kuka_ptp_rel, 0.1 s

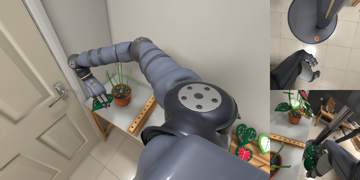R joints 77 44 -95 72 104 -104 -135, 480 -334 1084, 0 -15 -99, -97 25 -4, 61, tips 13 -4 124, 20 35 72, 4 109 127, -13 109 122, -19 34 62. L joints -7 9 -92 11 35 -13 14, -96 308 594, -61 52 -59, -40 44 80, 21, tips 15 -29 124, 21 -64 125, 4 -65 125, -12 -65 122, -28 -67 109. Torso joints 927. Base. Head -56 49. Camera 94 -65 1636, 37 -55 -75, -83 -56 0

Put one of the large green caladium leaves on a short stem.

R: PTP_REL {A1 1.03, A2 -0.63, A3 -1.22, A4 -1.41, A5 -3.22, A6 -1.12, A7 0.24}
R: GRIP(45.6)
L: PTP_REL {A1 -0.03, A2 -0.11, A3 0.00, A4 -0.19, A5 -0.01, A6 0.09, A7 0.02}
L: GRIP(20.9)
